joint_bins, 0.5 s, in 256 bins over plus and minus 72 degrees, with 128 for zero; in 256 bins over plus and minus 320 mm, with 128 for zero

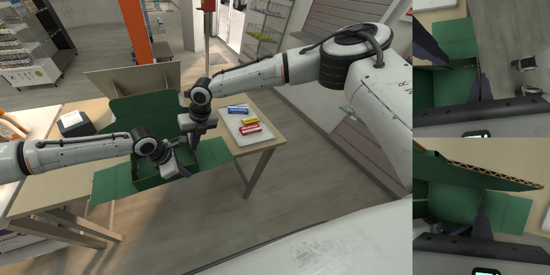R joints 99 22 -120 84 103 -55 52, 527 -85 878, 8 15 -99, 8 -99 -15, 0. L joints 82 19 -108 90 87 -48 -15, 447 -38 819, 3 -38 -92, -100 -7 0, 3. Torso joints 391. Base. Head -17 48. Camera 145 -23 1358, 64 -19 -74, -29 -96 0

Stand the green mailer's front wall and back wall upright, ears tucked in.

128 128 128 128 128 128 128 0 128 128 128 128 128 127 128 67 128 128 128 128 128 128
